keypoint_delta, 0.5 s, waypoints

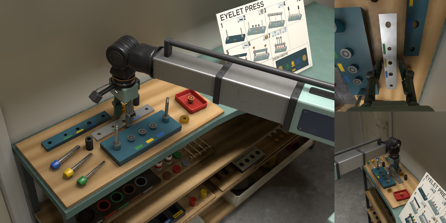R -75 802 879, 0 100 0, -67 0 74, 44. Camera 842, 5 66 75, 100 -7 0

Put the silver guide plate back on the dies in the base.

R500509499499500500499500500
